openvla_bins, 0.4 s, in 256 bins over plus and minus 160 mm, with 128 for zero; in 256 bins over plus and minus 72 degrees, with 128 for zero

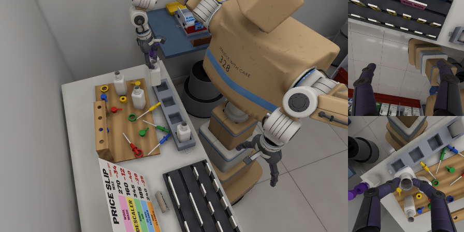R -91 -238 1124, 19 60 78, -26 80 -55, 19, tips 0 -18 145, 0 18 146. L 259 155 790, 0 56 83, -59 -67 46, 126, tips 0 75 146, 0 -74 147. Base. Camera 1876, 0 -56 -83

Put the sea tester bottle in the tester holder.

147 128 167 128 124 121 9 128 128 128 128 128 128 128 128 128 128 128 128 255 128 128 128 128 128 128 128 128 128
